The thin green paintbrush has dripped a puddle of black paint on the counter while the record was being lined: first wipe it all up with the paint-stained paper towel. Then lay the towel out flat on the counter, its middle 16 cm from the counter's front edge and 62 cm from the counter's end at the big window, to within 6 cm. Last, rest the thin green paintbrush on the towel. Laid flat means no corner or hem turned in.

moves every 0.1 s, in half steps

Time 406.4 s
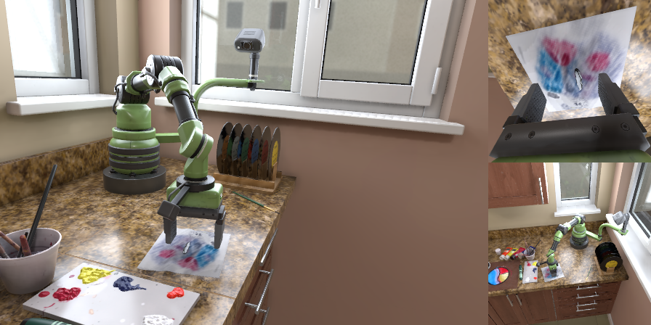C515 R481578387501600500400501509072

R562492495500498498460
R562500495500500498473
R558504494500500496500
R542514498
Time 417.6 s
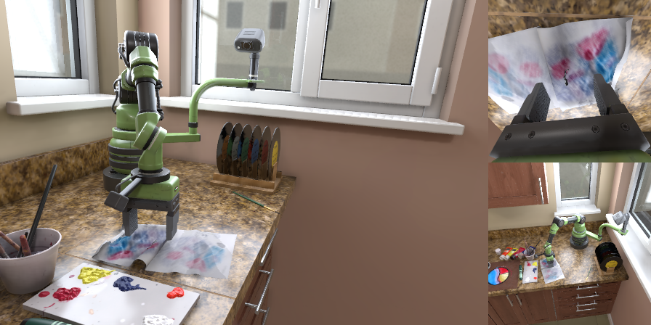C515 R459577389500600500400500509069

R514538499
R504538498
R502526500
R500514500500500500507
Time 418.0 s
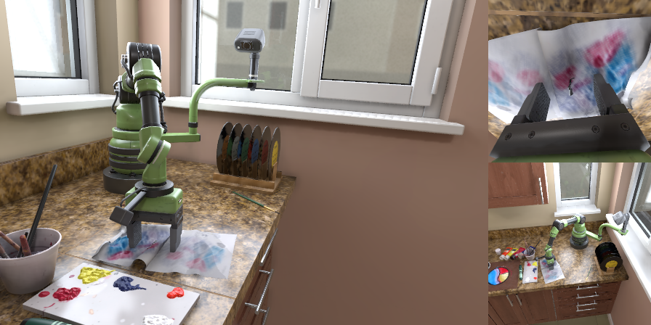C515 R460583389500600500400500509069

R496504500
R492504502500500500508
R488504501
R488504501500502500510
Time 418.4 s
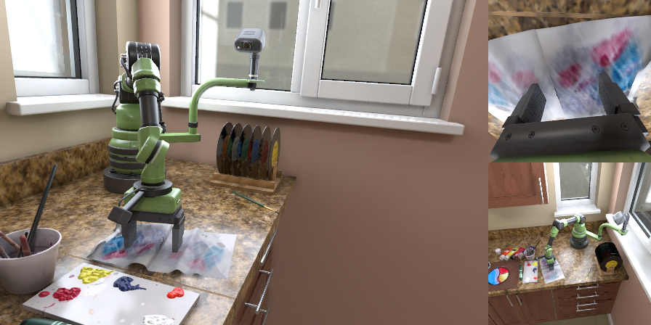C515 R459583389500600500400500509091

R488504503500506500500
R490504504500510500500
R496504506500520500500
R506504506502530500500
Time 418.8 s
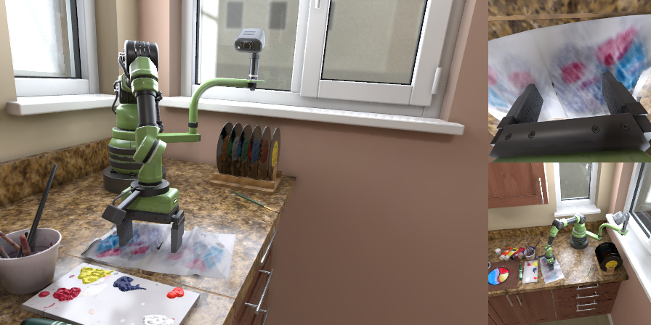C515 R458583389500600499401500516093

R512504507502536500500
R514504507500536500500
R510504504500526500500
hold
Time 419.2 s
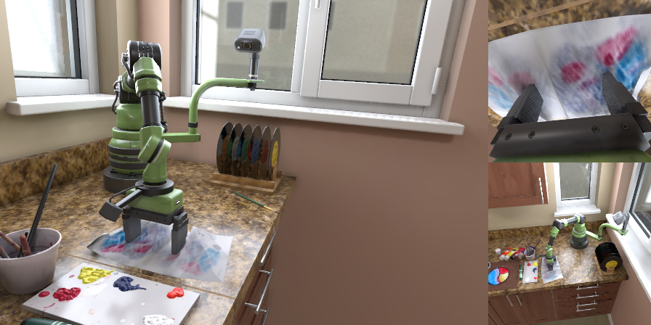C515 R460583390500600500406500533093

hold
hold
hold
R500504502
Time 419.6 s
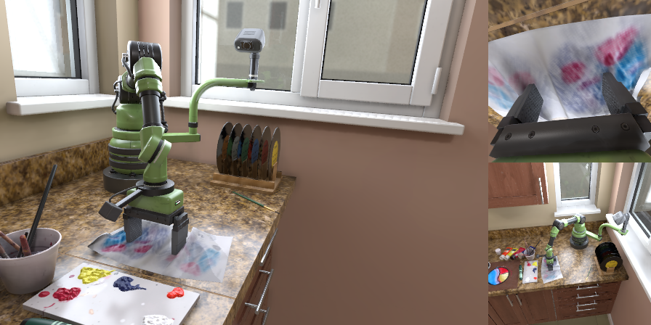C515 R460583390500600500406500534093

hold
hold
R498486502
R494468502500502500490
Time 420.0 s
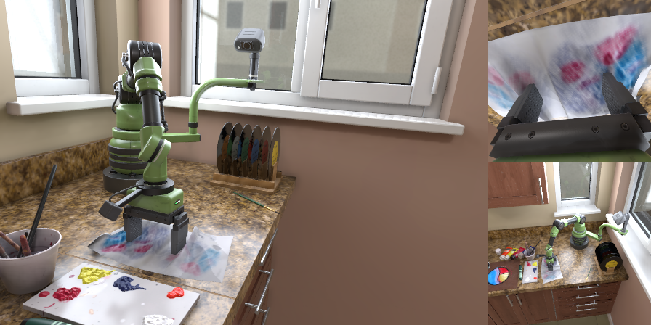C515 R460582390500600500406500534093

R478460497500500500490
R460466492500498502460
R442482490502496502500
R436492489502494502460
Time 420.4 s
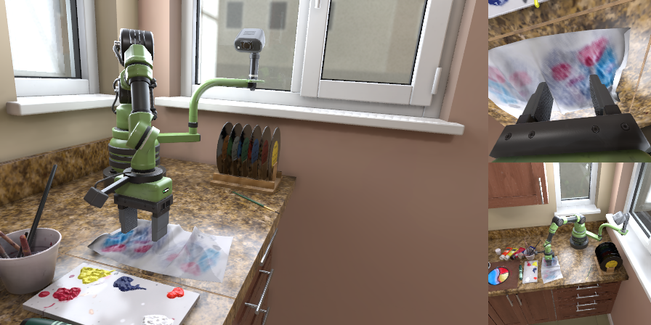C515 R453577389499600500406499533048

R432500489502494504462
R436504489500494504474
R448514492
R464526494500498502500
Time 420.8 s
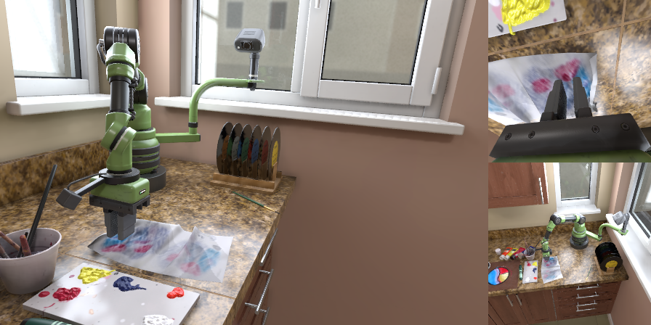C515 R443578388498600500405498530014

R480536497
R490538498500500500516
R490526502500500500500
R486512503500500500528
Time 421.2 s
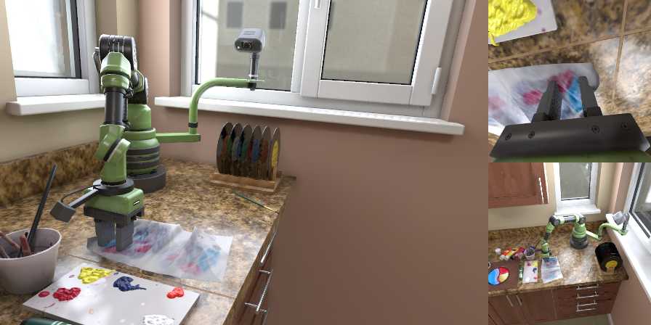C515 R441583387498600501405498530039

R480506507
R478506507500500502517
R474506509
R478506507
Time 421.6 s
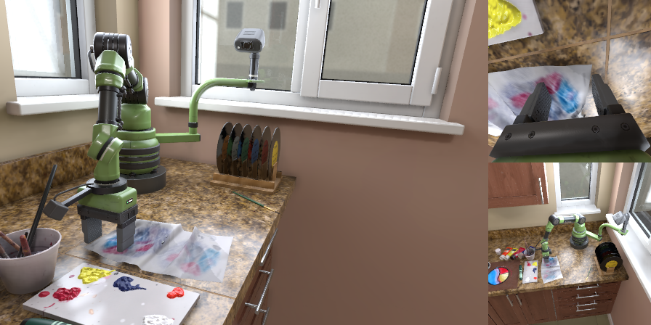C515 R438583388498600500405498530064

R482502507502500502500
R490494506
R502482508
R511468512
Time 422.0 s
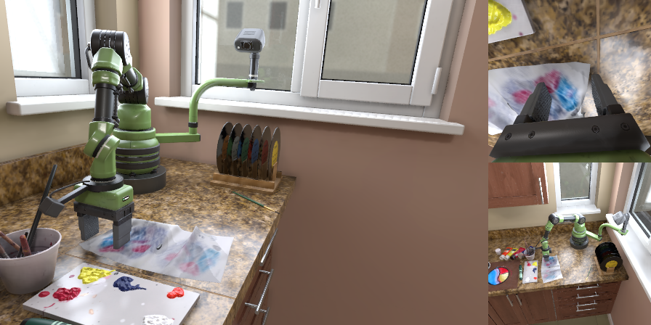C515 R436581389498600501405498530063

R525460521
R533460525
R527472521
hold
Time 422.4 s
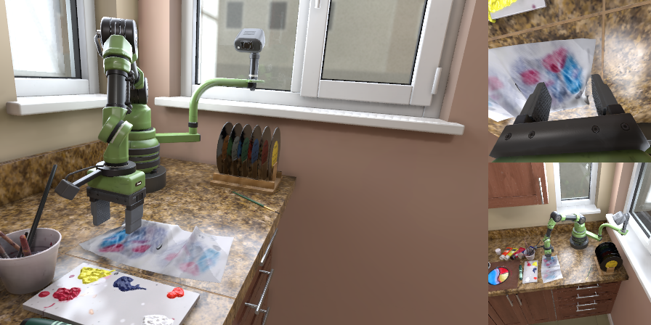C515 R441575393497600501405497530063

hold
hold
hold
R500500504500486500500
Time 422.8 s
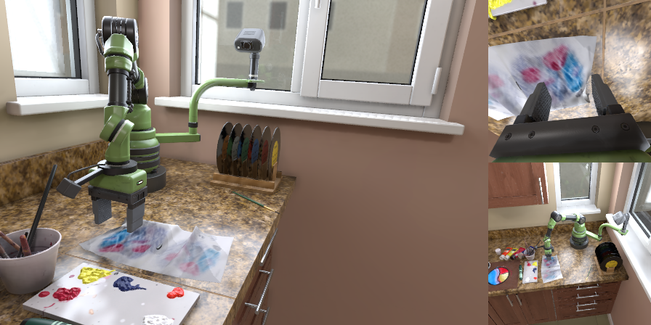C515 R441575393497600501405497530063

R502500508500470500495
R501500516500448500500
R503500520500434498496
R503502522502424498500
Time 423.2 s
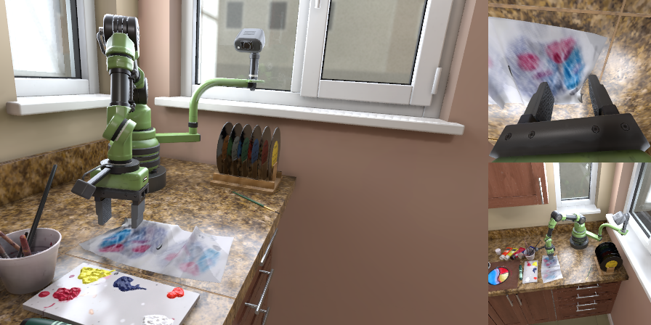C515 R442575396498600500400498500055

R503502524502420498497
R501502524502420500500
R501500526500420498496
R503500524500420498500
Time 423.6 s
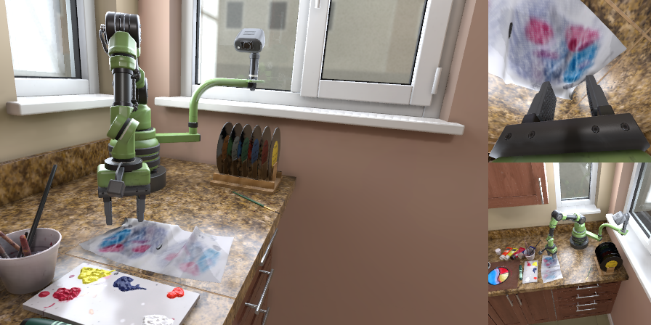C515 R442575400499600500411499455048

R503500526500418498497
R503502524500418500500
R503502524502418500496
R503502524502420500500
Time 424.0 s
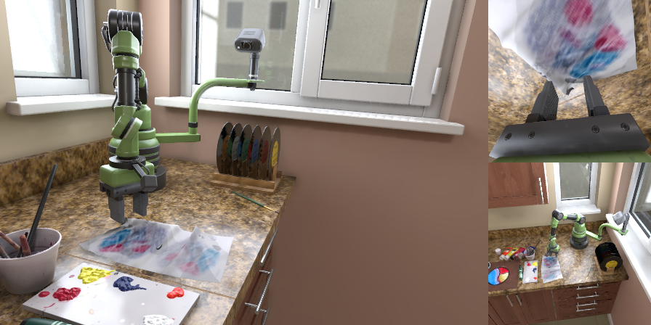C515 R443575404499600500442499419041

R501502524502424498500
R501502522500436498500
R501500516500450498500
R502500508500470500500
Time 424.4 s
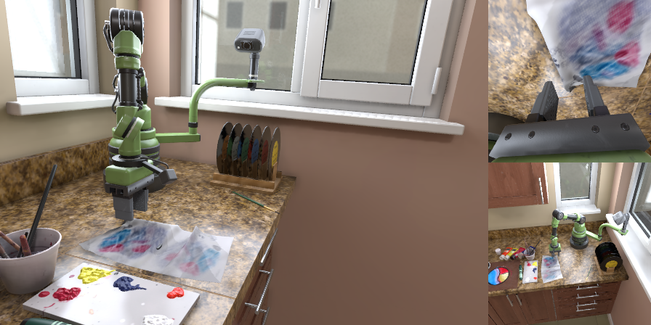C515 R443576407500600500472500404041

hold
hold
hold
R488504503500500500496
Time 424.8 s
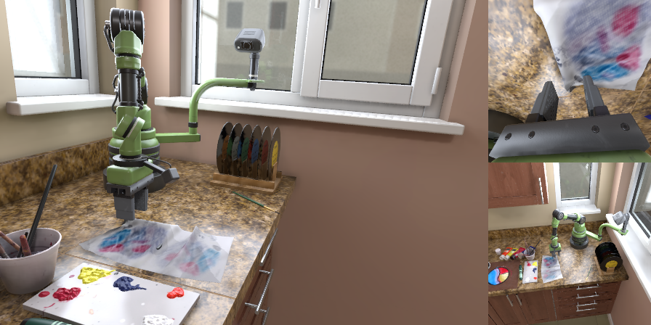C515 R443576408500600500479500402041

R474508507500500500494
R462512510
R457514512
R464518510
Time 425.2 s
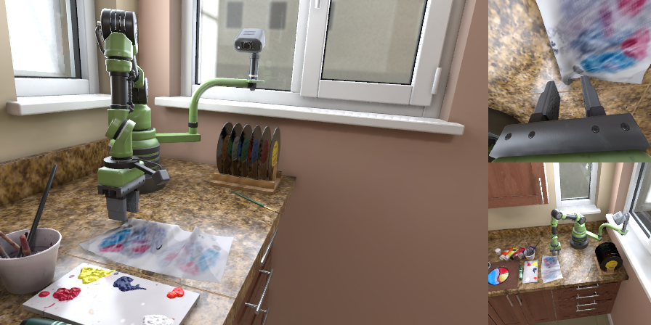C515 R438577409500600500479500402035

R472522511
R484526507
R494526508
R501518512
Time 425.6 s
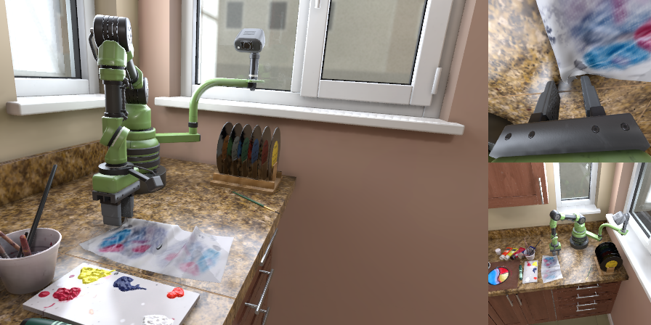C515 R434582411500600500479500402035

R503508518
R501502522
R499500524
R501500524
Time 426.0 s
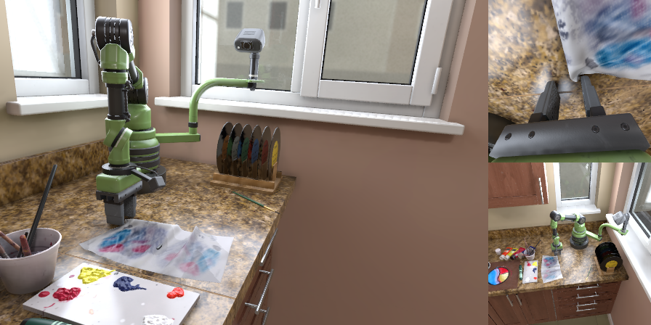C515 R434583415500600500479500402035

R503500522
R507500522
R511500520
R513500521
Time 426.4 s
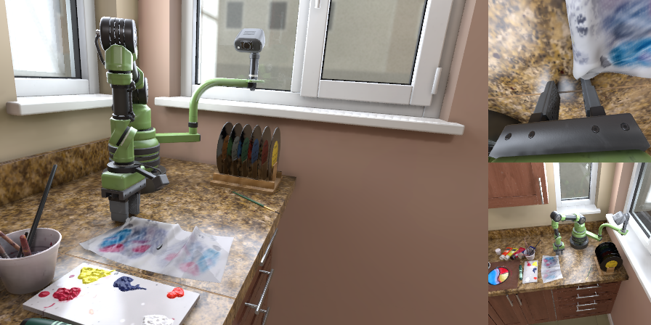C515 R436583418500600500479500402035

R513500519
hold
R504500506
hold
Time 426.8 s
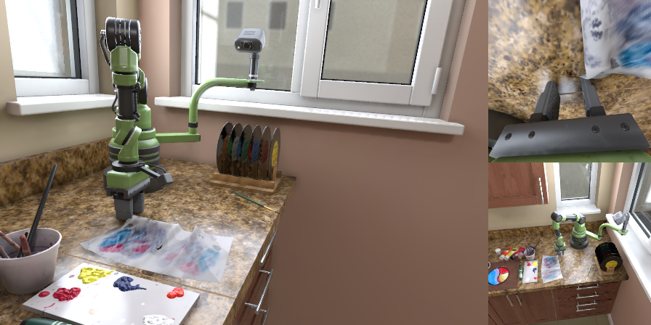C515 R437583420500600500478500402035

hold
hold
hold
R498486504
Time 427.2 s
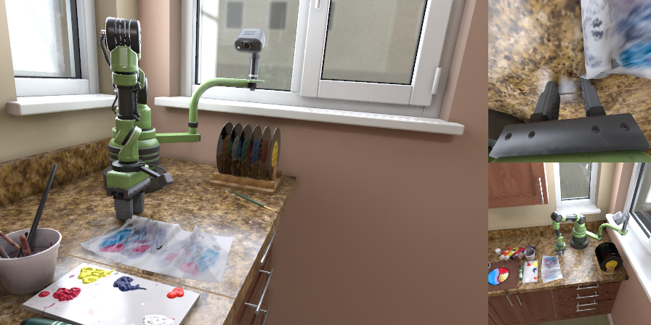C515 R437583420500600500479500402035

R496472506500498500496
R500462494500486500500
R509462474500472500495
R522472455500450500500
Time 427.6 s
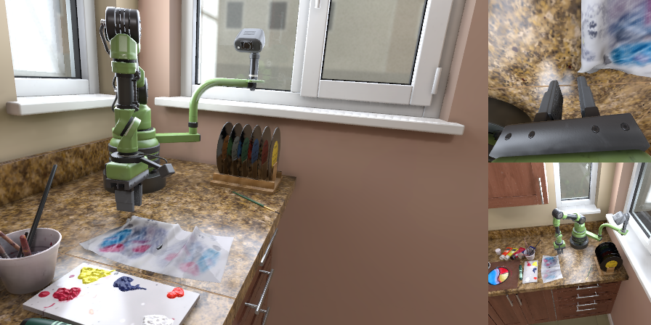C515 R437577420500600500485500401026

R535484439500434500495
R541494432500422500500
R541498430500420500497
R537498439500428500500
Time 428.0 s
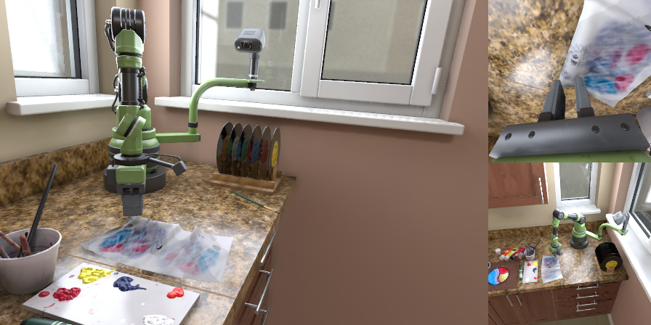C515 R444575407500600500531500405018

R528498451500440500500
R517500471500462500500
R509500484
hold
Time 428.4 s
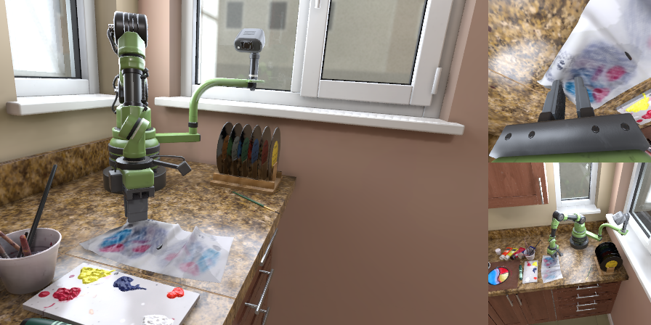C515 R447575402500600500551501414018

hold
R500500500
hold
R500504500500512500496
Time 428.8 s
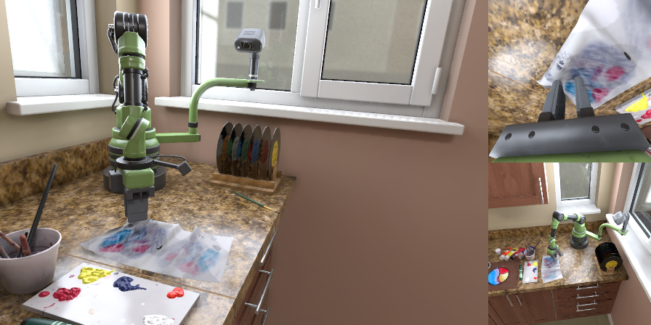C515 R447575402500600500551500414018

R502510498504532500500
R504520498504540502500
R504530498504532502500
R502536500502518502500
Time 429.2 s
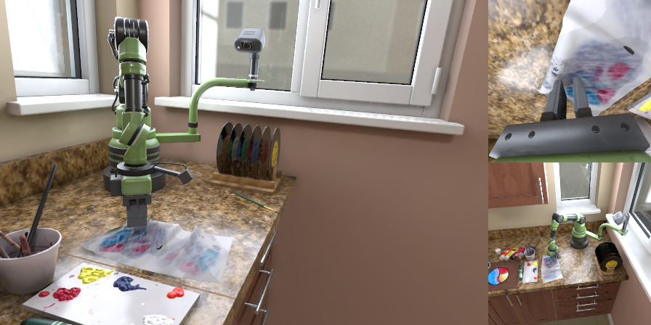C515 R447579402499600502534503406014

R500538500
R498530504500502500516
R496518510
R493506518500500500518
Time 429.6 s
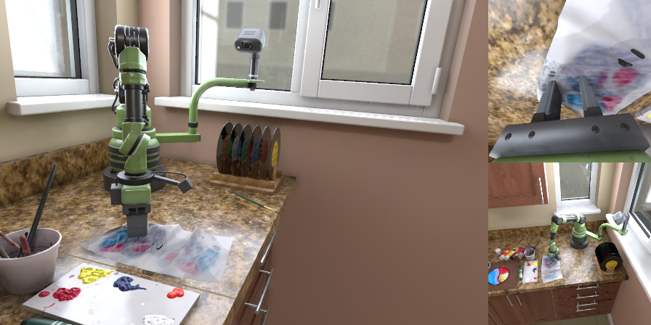C515 R447583403499600502532502405038

R493506522
R493506522502500500516
R491506526
R491506524502500500516
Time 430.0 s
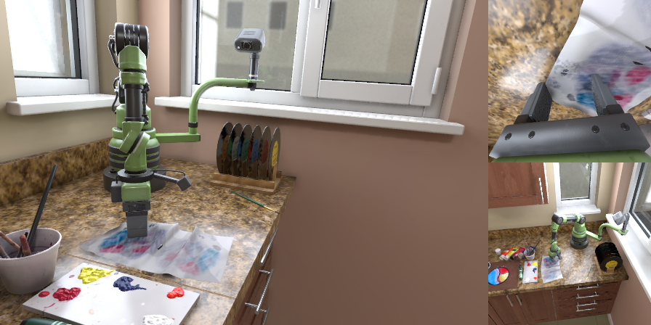C515 R446583406500600502532502405071

R489506528
R493504520
R495498518
R498488506
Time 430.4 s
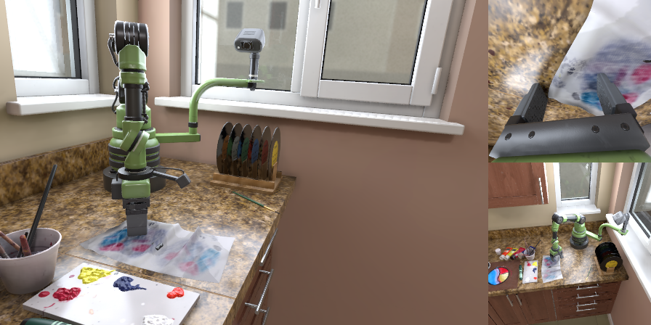C515 R445582409500600502532502405078

R502474494
R505462478
R510458464
R510466464
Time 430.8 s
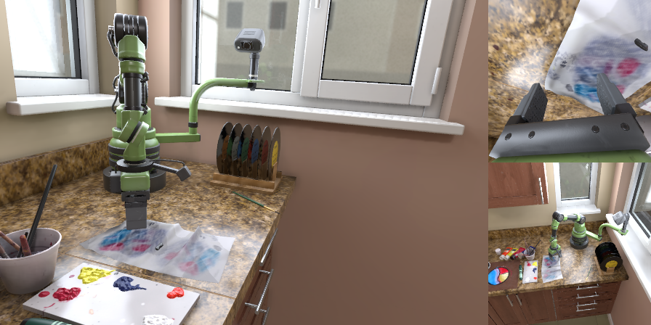C515 R446577405499600503532503405078

R507478476
hold
hold
hold
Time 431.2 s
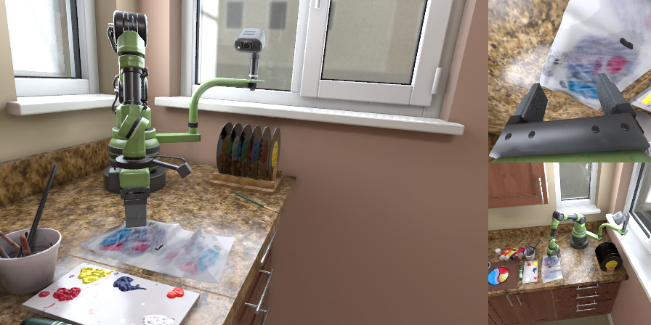C515 R446575403499600503532503405078

R500502498500478500487
R498504496500456500470
R496506496500436500500
R496506496500426500476
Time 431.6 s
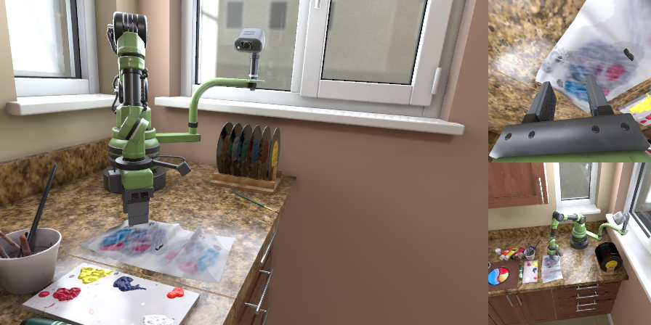C515 R446575403499600503550503413048

R496506496500422500500
R496508496500420500484
R496508496500420500500
R496510496500426500500
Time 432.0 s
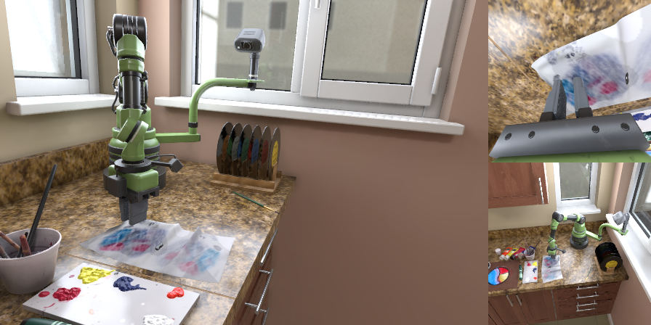C515 R445577402498600502586503450015

R496518496500446500500
R498528496500470500500
R498536498500488500500
R498536500500496500516
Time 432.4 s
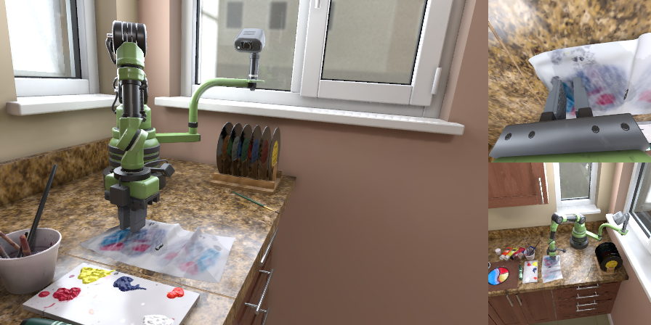C515 R445581401497600501594503467015

R492524504
R484512505498500500526
R478508507
R476506509500502500518
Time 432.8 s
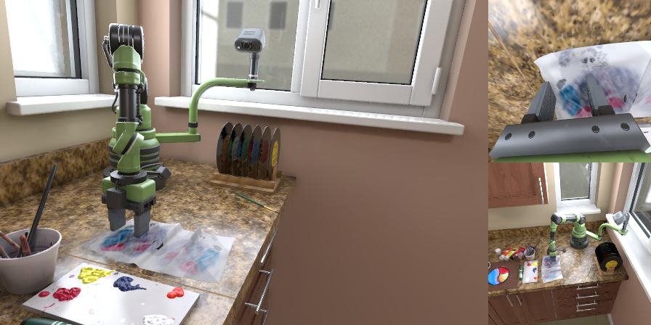C515 R443583402498600500595502467057

R474506509
R476506509
R482500507
R490494506502500504500
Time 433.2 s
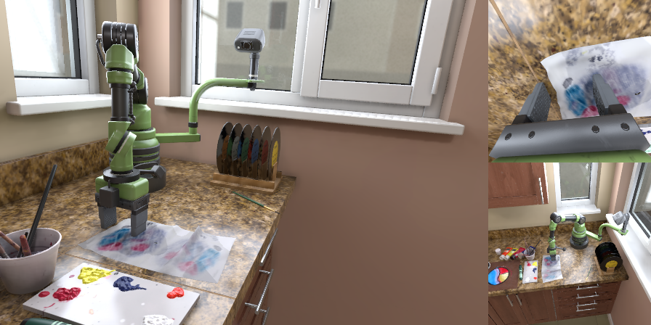C515 R439583403499600500594501467066

R502482496
R516468489
R531460479
R541460476
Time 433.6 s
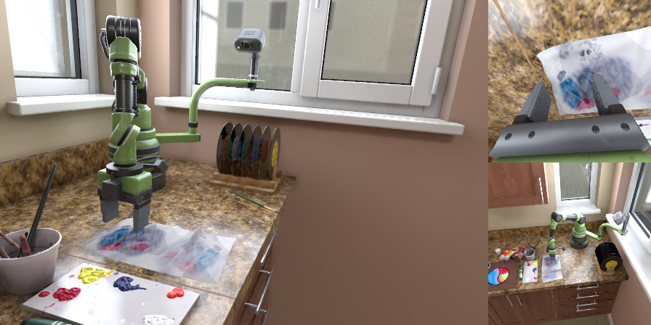C515 R442578401497600501594503467066

R533472481
R518484489
hold
hold
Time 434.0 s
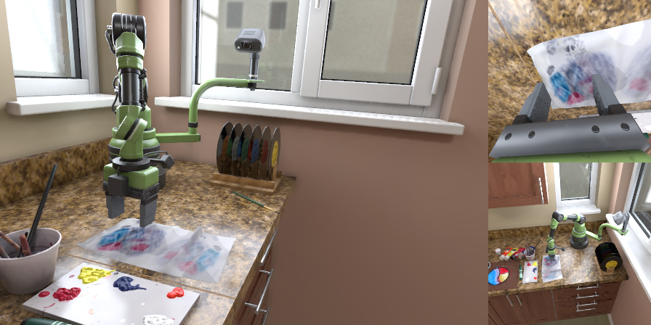C515 R445575399497600501594503467066

hold
R518502499500500500494
R538502498500498498482
R568502495500496498500
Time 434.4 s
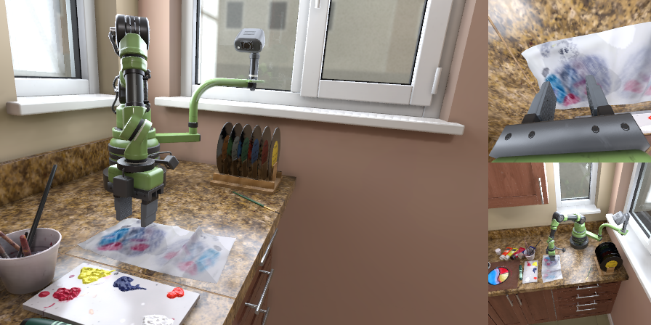C515 R449575399498600501595503468048

R590502492500496498487
R608502491498494498500
R617502489498494498487
R621502489498494496500
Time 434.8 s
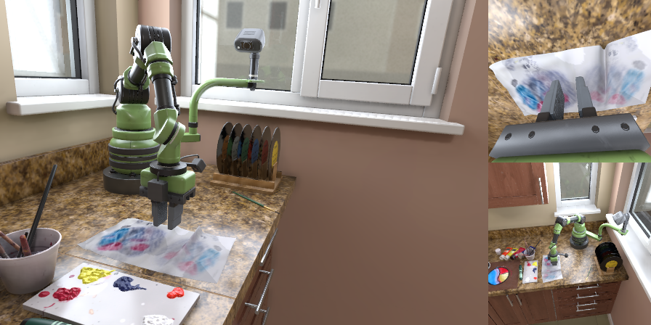C515 R467575397498600500596502471022

R619502489500494496491
R604506492
R582512493500496498500
R554524496
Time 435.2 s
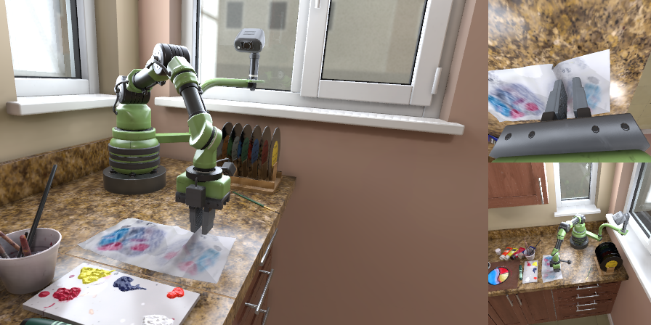C515 R484577395499600500596501473013

R532532497
R514536499
R506534498
R506524494500504498500
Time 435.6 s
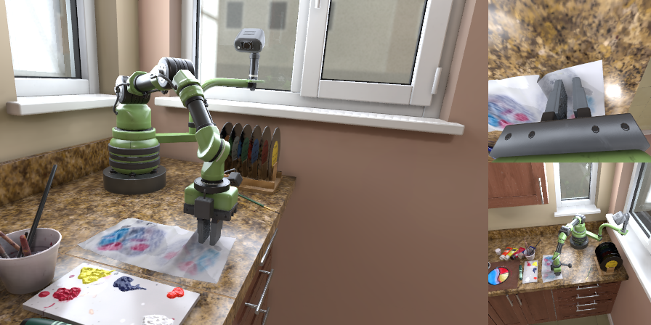C515 R486582395500600500596500473013

R510512492500510498500
R514504491500516500500
R516504491500518500500
R516504489500518500500
